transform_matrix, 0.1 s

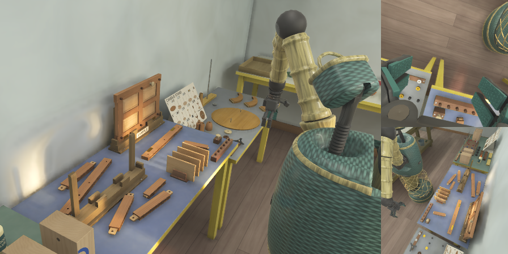R 391 -669 186, 0 0 -100, 0 100 0, 112. Base. Camera 88 1049 995, 36 -81 -46, -89 -45 8
matrix: -1.000 0.000 0.000 0.391 0.000 1.000 0.001 -0.669 0.000 0.001 -1.000 0.186; gripper: 0.112
base: 0.000 0.000 0.000

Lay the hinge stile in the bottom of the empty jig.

matrix: -1.000 0.000 0.001 0.391 0.000 1.000 0.000 -0.669 -0.001 0.000 -1.000 0.178
